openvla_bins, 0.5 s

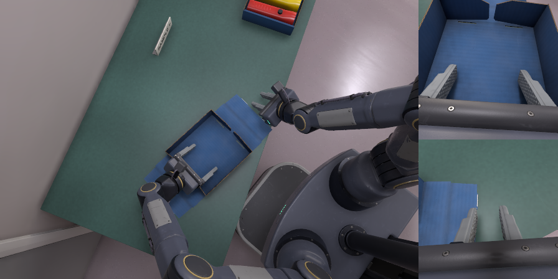R 161 -125 958, -45 -31 84, 68 -73 9, 32. L -21 63 961, 60 -43 68, 68 72 -14, 91. Base. Camera 972, -1 -19 -98

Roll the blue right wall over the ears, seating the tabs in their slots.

131 127 132 135 123 140 74 128 128 128 128 128 128 214 128 128 128
